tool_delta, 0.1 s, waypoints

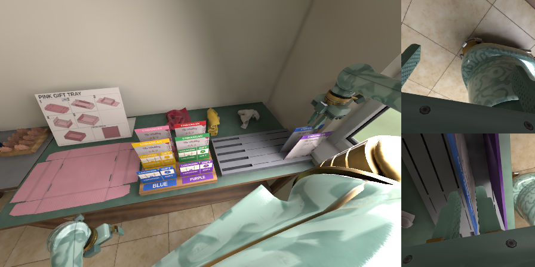R 504 414 431, -1 100 0, 18 0 -98, 20. L -383 698 35, 0 100 0, 85 0 53, 110. Base. Head -32 48. Camera 1433, 0 74 67, 100 0 0

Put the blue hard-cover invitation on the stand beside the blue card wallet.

R500501518501500500500 L500500500 B500500500 E504502
